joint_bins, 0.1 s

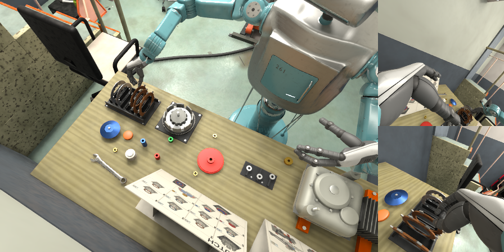R joints 47 77 -39 99 48 -77 106, 522 -534 159, 32 21 -93, 22 -97 -14, 10, tips 15 34 124, 23 59 125, 6 60 125. L joints 55 29 5 118 83 -82 68, 481 153 464, -8 -96 -26, -99 10 -7, 96, tips 15 12 123, 21 -106 124, 4 -106 125. Torso joints 264. Base. Camera 855 53 977, -34 -28 -90, -63 78 -1

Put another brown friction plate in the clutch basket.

127 125 128 124 129 131 125 28 128 128 128 128 128 128 128 128 128 128 128 128 128 128 128 128 255 128 128 128 128 128 128 128 128 128 128 128 128 128
